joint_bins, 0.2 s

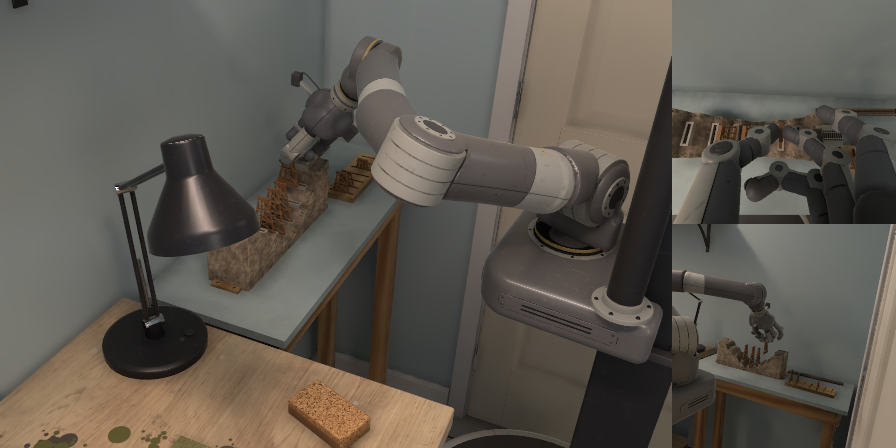R joints -70 71 -101 128 80 85 -6, 626 24 1032, 62 5 -78, 10 -100 2, 1, tips 0 -17 176, 30 51 178, 0 7 176, -30 -25 119. Torso joints 737. Base. Camera -121 1131 1686, 43 -74 -52, -86 -51 3

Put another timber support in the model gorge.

129 133 137 131 140 125 124 1 128 128 128 128 128 128 128 128 128 128 128 128 128 128 128 128
